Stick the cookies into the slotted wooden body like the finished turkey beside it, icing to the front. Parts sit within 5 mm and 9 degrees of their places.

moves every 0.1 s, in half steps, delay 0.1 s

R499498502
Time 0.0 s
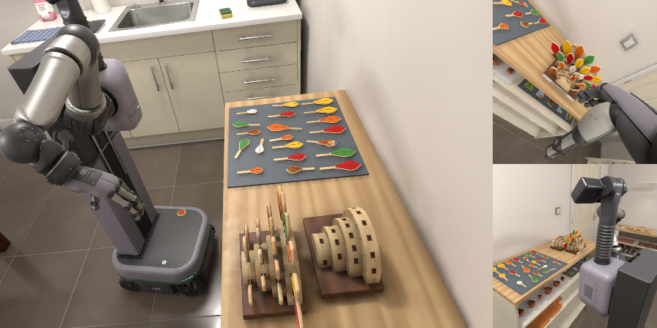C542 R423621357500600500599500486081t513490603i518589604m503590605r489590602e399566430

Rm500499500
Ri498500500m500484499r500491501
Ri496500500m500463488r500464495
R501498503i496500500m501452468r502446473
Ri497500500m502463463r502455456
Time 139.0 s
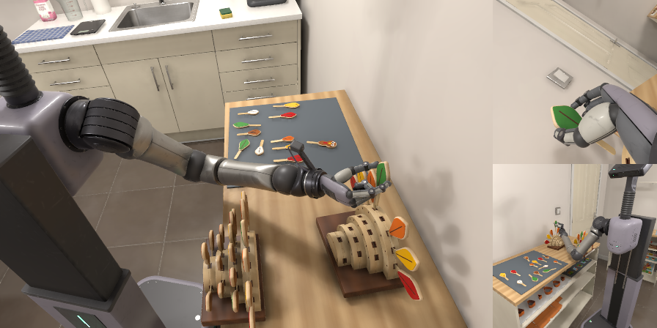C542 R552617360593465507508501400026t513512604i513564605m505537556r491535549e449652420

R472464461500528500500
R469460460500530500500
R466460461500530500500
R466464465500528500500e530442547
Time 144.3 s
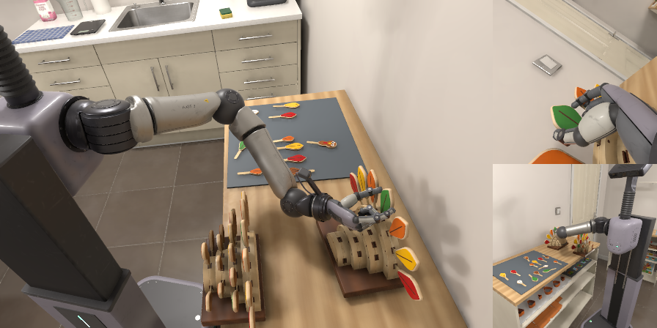C542 R557636360593466512513500401029t513510605i512567605m505537556r491535549e476613427

Rt500498500i500503500m500499503r500499502
Rm500499504r500499504
Rm500500505r500499505
Rt499501500m500500504
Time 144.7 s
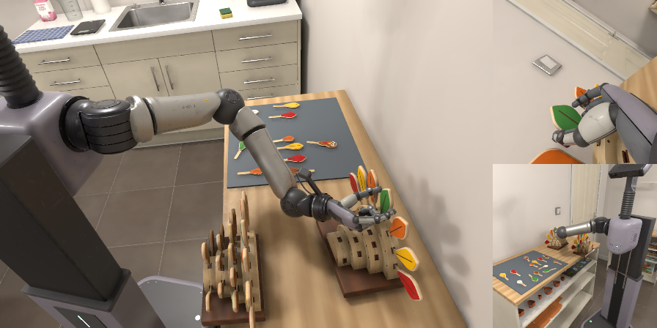C542 R557636360593466512513500401032t513508605i512569605m505536559r491534552e476613427

R497494501
R495490502r500500501
R487484500
R476480499
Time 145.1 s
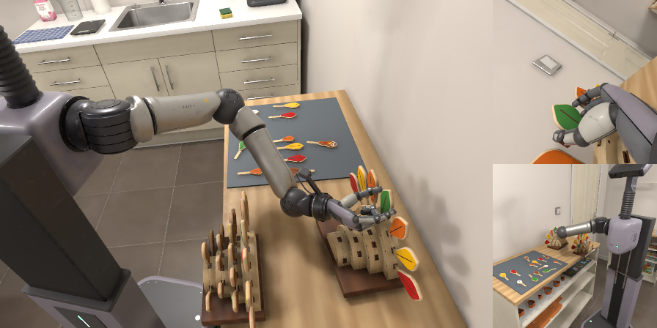C542 R557635360593466512513500401031t512509605i512570605m505537562r491534555e476612428

R460480504
R446482513502500501500
R439490537508498506500
R440496557515496514500t500502500i500498500
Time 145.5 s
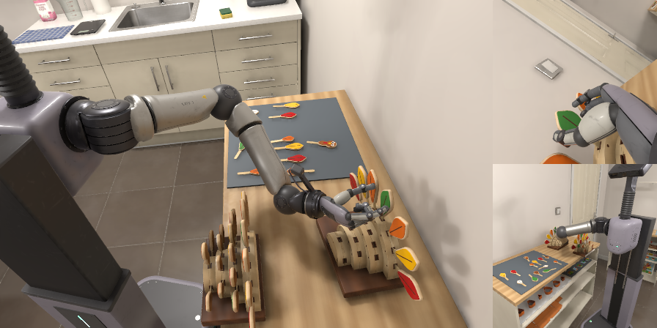C542 R550632361593466512513501401031t512509605i512570605m505537562r491534555e473610434

R454508569527492527500t501503500i501496500e459432560
R472520569537492539500t500502500i500498500e469412545
R485530562545492545500t500503500i500496500
R492536556548494547500t500500499i500501500
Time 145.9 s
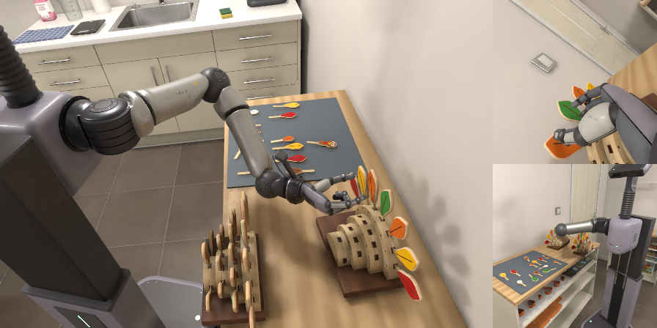C542 R544635372597479512516518403028t513511605i513567605m505537562r491534555e467597442

R489536557550498547500i500501500
R485538562549500549500t500499500
R478536567547504548500
R473536572547506548500
